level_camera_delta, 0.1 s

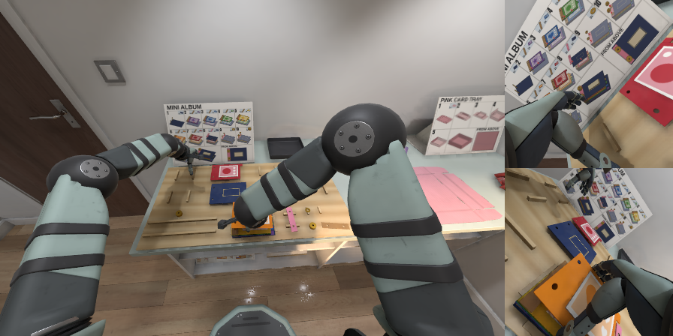R -18 543 309, -1 100 1, -7 -1 100, 81, tips 13 -19 99, 18 92 102, 4 86 105, -11 88 102. L -265 533 556, -1 100 1, 7 1 -100, 81, tips 12 23 96, 18 -101 97, 4 -102 98, -11 -102 94. Base. Camera 615, 0 71 71, 100 0 0

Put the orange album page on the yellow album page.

R498499498500500500500t499503501i500500500m500496501r500497501 L500500500t500500500m500500500r500499500 B500500500
